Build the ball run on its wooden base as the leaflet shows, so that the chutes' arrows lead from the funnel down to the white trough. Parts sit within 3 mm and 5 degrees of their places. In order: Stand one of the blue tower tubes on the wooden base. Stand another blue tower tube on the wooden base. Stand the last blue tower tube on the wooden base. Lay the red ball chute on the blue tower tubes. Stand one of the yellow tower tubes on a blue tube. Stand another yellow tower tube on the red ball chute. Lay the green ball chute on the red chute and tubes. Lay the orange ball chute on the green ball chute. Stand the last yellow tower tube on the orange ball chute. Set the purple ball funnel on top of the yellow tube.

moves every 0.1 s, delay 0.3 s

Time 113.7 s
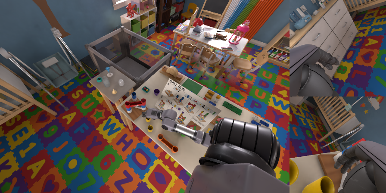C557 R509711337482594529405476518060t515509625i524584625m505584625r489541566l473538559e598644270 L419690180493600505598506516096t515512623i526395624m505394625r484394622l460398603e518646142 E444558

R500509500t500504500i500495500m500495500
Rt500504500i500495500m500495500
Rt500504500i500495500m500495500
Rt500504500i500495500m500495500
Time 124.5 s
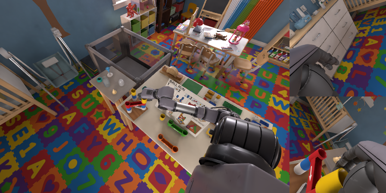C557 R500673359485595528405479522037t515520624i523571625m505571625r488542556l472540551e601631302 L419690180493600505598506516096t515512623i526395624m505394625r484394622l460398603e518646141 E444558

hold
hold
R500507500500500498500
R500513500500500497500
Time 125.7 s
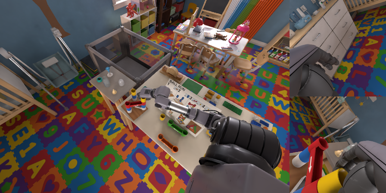C557 R499683364488595528405482523037t515520625i523571625m505571625r488543556l472540551e593639299 L419690180493600505598506516096t515512623i526395624m505394625r484394622l460398603e518646142 E444558

Rt501505499i500498500m500498499
R500500500t501500500i500499500m500499500
Rt500499500i500501500m500501500
R500499500
Rt500499500i500501500m500502500
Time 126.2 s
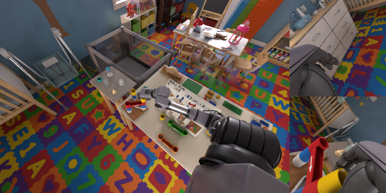C557 R499683364488595528405482523037t514520625i523571625m505571625r488543556l472540551e593639299 L419690180493600505598506516096t515512623i526395624m505394625r484394622l460398603e518646142 E444558

R500496500t500499500i500501500
R500488500t500495500i500505500m500505500r500500501
R501478500500501500500t500493500i501509500m500508500r500498505l500499504
R505469497500504500500m500508500r500499505l501497505
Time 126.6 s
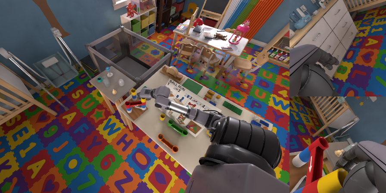C557 R499683364489595528405482523040t515518625i523572625m505573625r488543556l472540551e593638299 L419690180493600505598506516096t515512623i526395624m505394625r484394622l460398603e518646142 E444558

R509466493499508501500t500497500r500499505l501498506
R514478489498513502500i500502500r500499506l500499505
R519493486498517502500l500500504
R521504484498519502500
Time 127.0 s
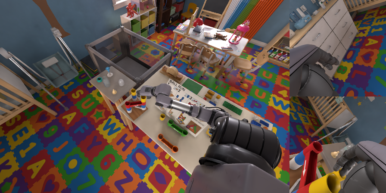C557 R500674364489595528405482526053t515512625i523580625m505580626r488541559l473539554e597634303 L419690180493600505598506516096t515512623i526395624m505394625r484394622l460398603e518646141 E444558

R521508485498519502500
R521509485498519502500r500500501
R521510484498519502500
R521510484499519502500
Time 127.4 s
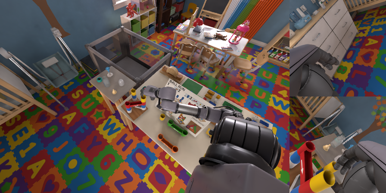C557 R506669359492596527413480544056t515511625i524582625m505582625r489540565l473538559e606630300 L419690180493600505598506516096t515512623i526395624m505394625r484394622l460398603e518646141 E444558

R521509485499519502500
R521509485499519502500
R521509485499519501500
R521509484499519501500
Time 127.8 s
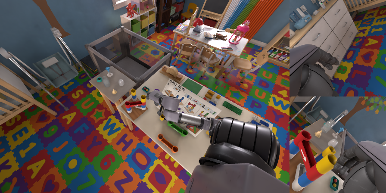C557 R516673351497596526432479570056t515511625i524582625m505582625r489540566l473538559e608635286 L419690180493600505598506516096t515512623i526395624m505394625r484394622l460398603e518646142 E444558

R521509485500518502500
R521509485500518502500
R521509485500519501500
R520509485500519501500
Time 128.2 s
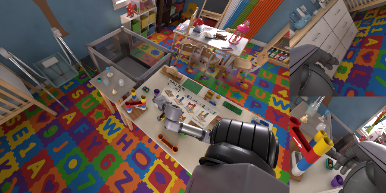C557 R526677344502597525455479587056t515511625i524582625m505582625r489540566l473538559e606639270 L419690180493600505598506516096t515512623i526395624m505394625r484394622l460398603e518646142 E444558

R520509485501519501500
R521509485501518501500
R521509485501519501500
R521509485501519501500
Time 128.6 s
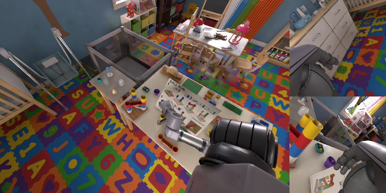C557 R535681338506597524482477596056t515511625i524582625m505582625r489540566l473538559e604641256 L419690180493600505598506516096t515512623i526395624m505394625r484394622l460398603e518646142 E444558

R521509484501519501500
R521509485502518501500
R520509486502518501500
R520509485502519501500
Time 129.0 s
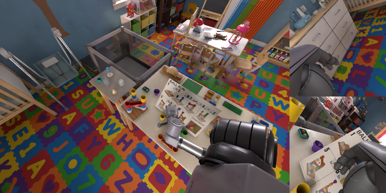C557 R544685331511597523510476596056t515511625i524582625m505582625r489540566l473538559e601641245 L419690180493600505598506516096t515512623i526395624m505394625r484394622l460398603e518646142 E444558

R521509484502519502500
R522511484502519501500
R522514485502519501500
R519523487503518501500
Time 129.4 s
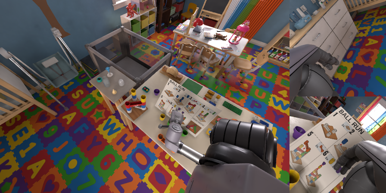C557 R553688325515596522536473589056t515511625i524582625m505582625r489540566l473538559e598640238 L419690180493600505598506516096t515512623i526395624m505394625r484394622l460398603e518646142 E444558

R516532488503515501500
R510533492501509500500
R505529496500504500500
R501518500
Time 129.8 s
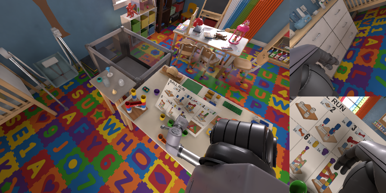C557 R561693319519596521558472577056t515511625i524582625m505582625r489540566l473538559e597640235 L419690180493600505598506516096t515512623i526395624m505394625r484394622l460398603e518646142 E444558

R500506500
hold
hold
R502512502500496500500t500502500i500498500m500498500
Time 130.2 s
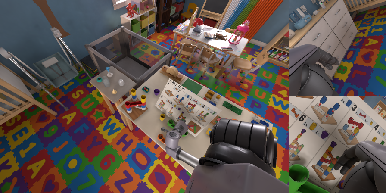C557 R565707316521595521567470569056t515511625i524582625m505582625r489540566l473538559e595641236 L419690180493600505598506516096t515512623i526395624m505394625r484394622l460398603e518646142 E444558

R504523504500493500500t500505500i500495500m500495500
R503526503500495500500m500495500
R500524501t500505500i500495500m500495500
R499521500t500504500i500495500m500495500
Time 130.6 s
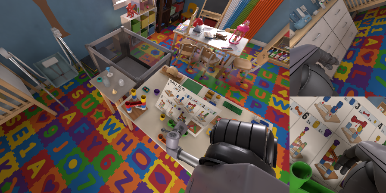C557 R566711316520596522564470571055t515512625i524581625m505582625r489540566l473538559e595641236 L419690180493600505598506516096t515512623i526395624m505394625r484394622l460398603e518646142 E444558

R500516500t500504500i500495500m500495500
R501509500t500504500i500495500m500495500
Rt500505500i500495500m500495500
Rt500505500i500495500m500495500
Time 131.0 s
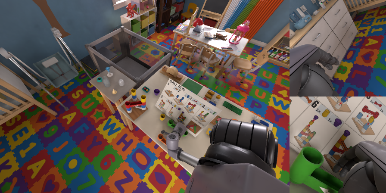C557 R566721317519595522562470573042t515517625i523574625m505575625r489540566l473538559e594643239 L419690180493600505598506516096t515512623i526395624m505394625r484394622l460398603e518646142 E444558

Rt500505500i500495500m500495500
Rt500505500i500495500m500495500
Rt500502500i500499500m500499500
Rt501509498i500496499m500496498r500500499l500500499
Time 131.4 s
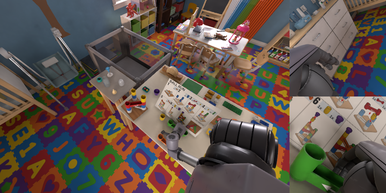C557 R566722317519596522562470573032t515522625i522569625m505569626r489540566l473538559e593643239 L419690180493600505598506516096t515512623i526395624m505394625r484394622l460398603e518646142 E444558

Rt502517496i499493498m500493497r500500497l500500497
R500498500t502522494i499490497m500490496
R500486500r500500497
R500471500t502521494i499489497m500490496r500500497l500500498
R499458501500499500500l500500498
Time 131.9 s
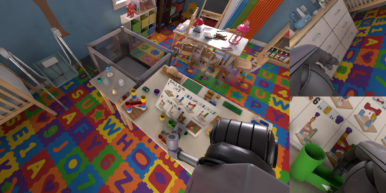C557 R566722317519596522562470573029t515523625i522567625m505567625r489540566l473538559e593643239 L419690180493600505598506516096t515512623i526395624m505394625r484394622l460398603e518646142 E444558

R496450503499498500500m500490497r500500497l500500498
R490449506498494500500r500501497l500501498
R483453510498490500500
R476461515497486500500r500501497l500501498
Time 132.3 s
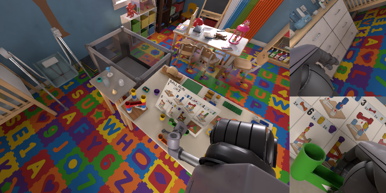C557 R566711317519596522561471573027t515525624i522566625m505566625r489540561l473538555e597641237 L419690180493600505598506516096t515512623i526395624m505394625r484394622l460398603e518646141 E444558

R471470518497483500500
R469478519497482500500
R470484518497482500500r500501499l500501499
R470486518497481501500
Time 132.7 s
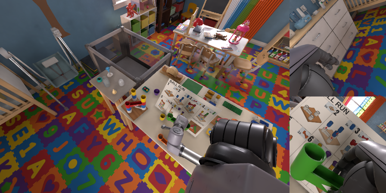C557 R559691321516597521551474582027t515524625i522566625m505566625r488541558l473539553e599639237 L419690180493600505598506516096t515512623i526395624m505394625r484394622l460398603e518646141 E444558

R470486519497481501500
R469485519498482501500
R470486518498482501500
R470486518498482502500
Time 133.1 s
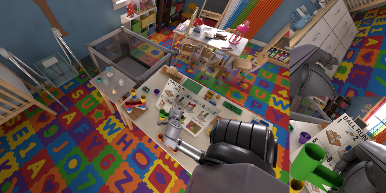C557 R546683329510598520526479594027t515524625i522566625m505566625r488542556l472540552e598642244 L419690180493600505598506516096t515512623i526395624m505394625r484394622l460398603e518646142 E444558

R470486519499482502500
R469486519499481502500
R469485518499481501500
R470485518499481501500
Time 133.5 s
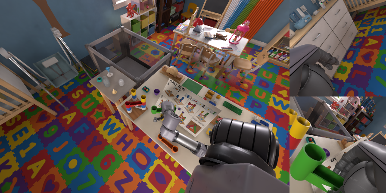C557 R532677337503598518500482598027t515524625i522566625m505566625r488542556l472540552e596645255 L419690180493600505598506516096t515512623i526395624m505394625r484394622l460398603e518646142 E444558

R469486518500482502500
R471487518500482502500
R470486518500482502500
R470485519501482502500
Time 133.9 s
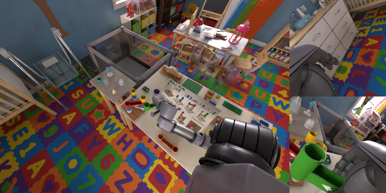C557 R519671345496599516473483595027t515524625i522566625m505566625r488542556l472540552e595646271 L419690180493600505598506516096t515512623i526395624m505394625r484394622l460398603e518646141 E444558

R470486518501482503500
R470486518501481503500
R470486519501482502500
R469486519502482502500
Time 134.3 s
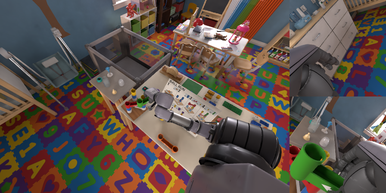C557 R506665353490598515449482584027t515524625i522566625m505566625r488542556l472540552e592644287 L419690180493600505598506516096t515512623i526395624m505394625r484394622l460398603e518646141 E444558

R469487518502482503500
R470490518502481503500
R470496519503481503500
R469507519503482503500
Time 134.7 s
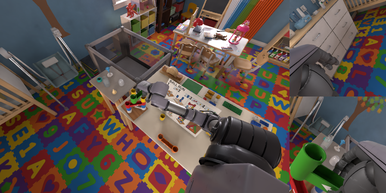C557 R492659361483598513428479566027t515524625i522566625m505566625r488542556l472540552e587640301 L419690180493600505598506516096t515512623i526395624m505394625r484394622l460398603e518646142 E444558

R472520516503484503500
R478532512503488502500
R486541508502492501500
R493541503501496501500
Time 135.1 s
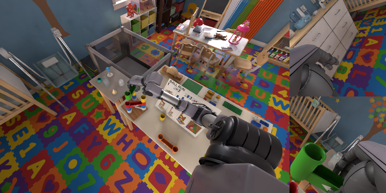C557 R479658369476596511414474543027t515524625i522566625m505566625r488542556l472540552e576639309 L419690180493600505598506516096t515512623i526395624m505394625r484394622l460398603e518646142 E444558

R498532501
R501518500
R501506500
R500501500
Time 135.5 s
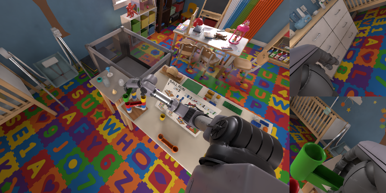C557 R472673373472595510410470531027t515524625i522566625m505566625r488542556l472540552e567642307 L419690180493600505598506516096t515512623i526395624m505394625r484394622l460398603e518646142 E444558

hold
R500501500500500499500
R500506501499499497500
R500511501498499495500
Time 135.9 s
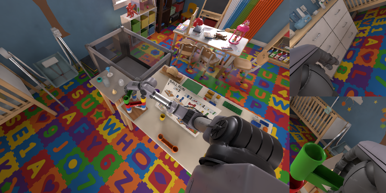C557 R472677373472595510410470531027t515524625i522566625m505566625r488542556l472540552e566643306 L419690180493600505598506516096t515512623i526395624m505394625r484394622l460398603e518646142 E444558

R499514501499499496500
R499513501
R500512500
R501509500
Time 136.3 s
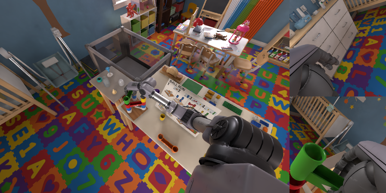C557 R472680373476597509408474530027t515524625i522566625m505566625r488542556l472540552e563643306 L419690180493600505598506516096t515512623i526395624m505394625r484394622l460398603e518646142 E444558

R501506500
hold
hold
hold
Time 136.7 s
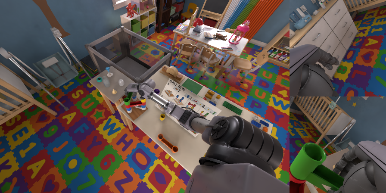C557 R472685373477597509408475530027t515524625i522566625m505566625r488542556l472540552e562644305 L419690180493600505598506516096t515512623i526395624m505394625r484394622l460398603e518646142 E444558

R500500500t501511498i500495499m500495499
Rt500499500i500499500m500499500
Ri500501500m500501500
R500500500
R500498500t500500499i500501500m500501500
R500496500t500499500i500501500m500501500
R500488500t500496500i500505500m500505500
R500479500t500493500i501508500m500509500r500499505l500499504
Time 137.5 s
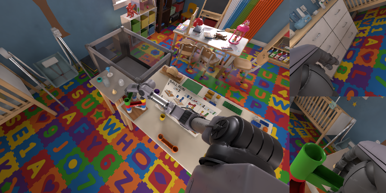C557 R472686374477597509408475530031t514522625i522568625m505568626r488542556l472540552e562644305 L419690180493600505598506516096t515512623i526395624m505394625r484394622l460398603e518646142 E444558

R500467500t500491500i501511500m500511500
R501459498t501492500i501510500m500510500r500499505l500499505
R507455492500497499500r500499505l500499504
R514460484501493499500r500499505l500499504
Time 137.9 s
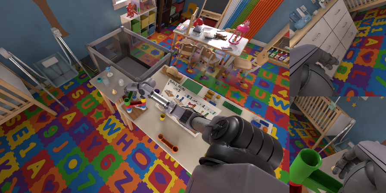C557 R472680374477597509408475530039t514519625i523572625m505572626r488542557l472539552e563643306 L419690180493600505598506516096t515512623i526395624m505394625r484394622l460398603e518646142 E444558

R523476473502489498500
R530497465503487498500
R532511461503485498500
R533518461503485497500
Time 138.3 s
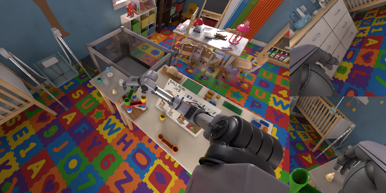C557 R475662370477597509406476525056t515511625i524582625m505582626r489540564l473538558e571639312 L419690180493600505598506516096t515512623i526395624m505394625r484394622l460398603e518646141 E444558

R532520463503485497500
R532521462503485498500
R532521462503485498500
R532521462502485497500
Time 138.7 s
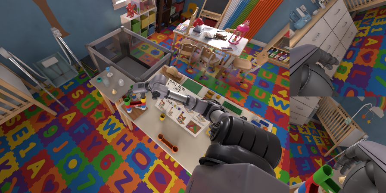C557 R488664354480597510402479505056t515511625i524582625m505582626r489540566l473538559e592630312 L419690180493600505599506516096t515512623i526395624m505394625r484394622l460398603e518646141 E444558

R532521463502486497500
R532520463503486497500
R532520463503485497500
R532520463502485497500
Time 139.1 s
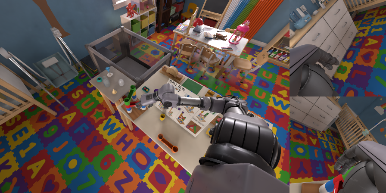C557 R502673338481598510403483482056t515511625i524582625m505582626r489540566l473538559e609618311 L419690180493600505598506516096t515512623i526395624m505394625r484394622l460398603e518646141 E444558

R531520463502486497500
R531520463502486497500
R531520463502486497500
R532520462502485497500
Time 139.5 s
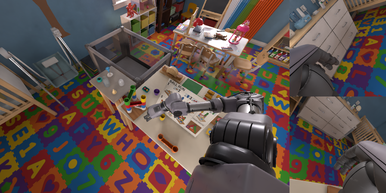C557 R515682322483598511409488461056t515511625i524582625m505582626r489540566l473538559e618608310 L419690180493600505598506516096t515512623i526395624m505394625r484394622l460398603e518646141 E444558

R532519463502485497500
R531520463502486497500
R528522467502487497500
R525525470502489497500
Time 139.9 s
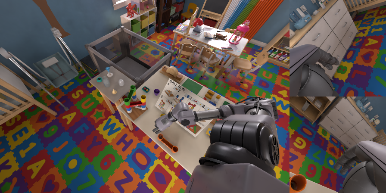C557 R527690307484598511417493445056t515511625i524582625m505582626r489540566l473538559e625607300 L419690180493600505598506516096t515512623i526395624m505394625r484394622l460398603e518646142 E444558

R516526482501493498500
R508525491500496499500
R501515498
hold
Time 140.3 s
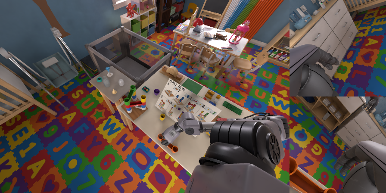C557 R541700291486598512431499428056t515511625i524582625m505582626r489540566l473538559e629612282 L419690180493600505598506516096t515512623i526395624m505394625r484394622l460398603e518646142 E444558

hold
R501500501
R500502500t500503500i500498500m500498500
R500512500t500506500i500495500m500495500
